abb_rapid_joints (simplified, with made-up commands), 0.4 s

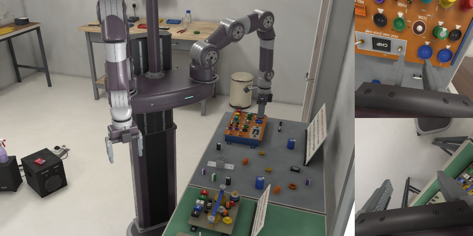R joints 16 17 24 126 0 12 -16, 320 -260 245, 0 0 -100, 0 100 0, 94. L joints 93 56 13 106 -2 6 -45, 43 541 103, 0 0 -100, -72 69 0, 39. Torso joints 906. Base. Camera 1322 -490 938, -81 35 -47, 40 91 -1
T_ROB_R: MoveAbsJ [15.5,17.5,24.4,126.1,0.2,12.0,-15.8], v10, fine, tool0;
T_ROB_R: g_MoveTo 94.0;
T_ROB_L: MoveAbsJ [92.7,55.9,13.2,105.6,-1.7,5.6,-44.6], v10, fine, tool0;
T_ROB_L: g_MoveTo 38.7;
Set_torso [906.3];
Set_base [0.0,0.0,0.0];

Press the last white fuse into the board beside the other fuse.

T_ROB_R: MoveAbsJ [15.6,17.5,24.5,126.1,0.2,12.0,-15.7], v10, fine, tool0;
T_ROB_L: MoveAbsJ [87.6,69.3,7.8,86.4,0.0,16.4,-41.2], v300, fine, tool0;
